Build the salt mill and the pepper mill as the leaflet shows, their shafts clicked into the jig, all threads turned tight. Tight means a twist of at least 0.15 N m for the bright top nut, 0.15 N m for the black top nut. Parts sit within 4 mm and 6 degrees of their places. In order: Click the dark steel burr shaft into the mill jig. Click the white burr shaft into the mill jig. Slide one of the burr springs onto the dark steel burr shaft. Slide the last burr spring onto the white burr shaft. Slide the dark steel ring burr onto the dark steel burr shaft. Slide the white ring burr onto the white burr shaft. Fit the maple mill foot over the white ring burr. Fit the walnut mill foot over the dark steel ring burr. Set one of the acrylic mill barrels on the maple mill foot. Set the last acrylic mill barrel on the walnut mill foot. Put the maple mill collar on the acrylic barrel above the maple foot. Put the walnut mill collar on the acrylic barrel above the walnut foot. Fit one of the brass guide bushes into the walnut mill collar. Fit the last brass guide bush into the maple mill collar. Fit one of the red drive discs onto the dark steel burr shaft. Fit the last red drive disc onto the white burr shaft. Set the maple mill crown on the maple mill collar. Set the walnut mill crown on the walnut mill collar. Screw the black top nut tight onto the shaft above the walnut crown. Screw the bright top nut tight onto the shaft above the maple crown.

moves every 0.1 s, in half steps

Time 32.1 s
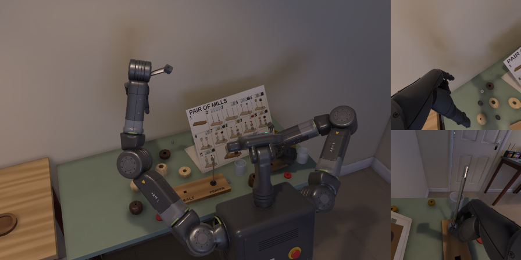C539 R600782543502588548600500495003t515534624i516560626m506544569r490540561l479540555e641709515 L449690522500600500537500407072t515512623i516395624m506456574r490460566l479461560e449705456

R498456498m500500497l500500498
R498452498i501491497m500500497r500501498l500501498
R487454492500498500500t500509498i502490497m500500497r500501498
R469460482500494500500t500511497i502488496m500500497l500501499e475468493
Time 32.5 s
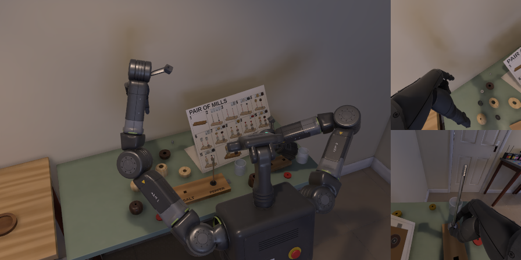C539 R599773542502588548600500495004t515533624i516560626m506544565r490541559l479540553e643706512 L449690522500600500537500407072t515512623i516395624m506456574r490460566l479461560e449705456

R439466468500488500500t500512497i502487496m500501498r499501498l500501499
R413474455500482500500t501514496i502486495l500501499
R396482446500480500500t501515495i502484494l500501499
R391486439500476500500i503484494m500500499r500501499e391462508
